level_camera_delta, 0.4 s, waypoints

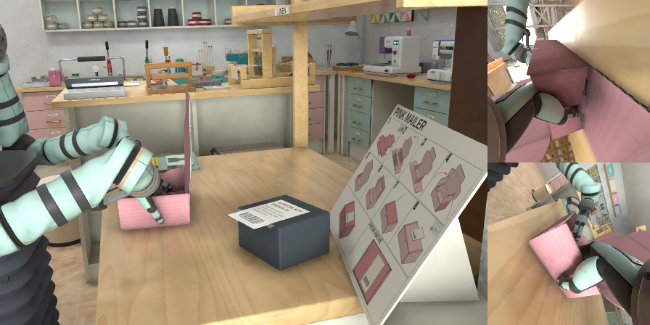R -178 339 882, 27 92 28, -16 -24 96, 21, tips 13 26 103, 18 60 105, 4 60 105. L -199 343 1075, 75 66 9, -18 7 98, 0, tips 13 -35 104, 17 -44 105, 4 -43 106. Base. Camera 1142, -1 26 97, 100 3 0

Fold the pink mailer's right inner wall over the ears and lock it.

R501499497514501503483t501511497i499490498m500491497 L500503500500500500500t504473486i498523485m500513492 B500500500
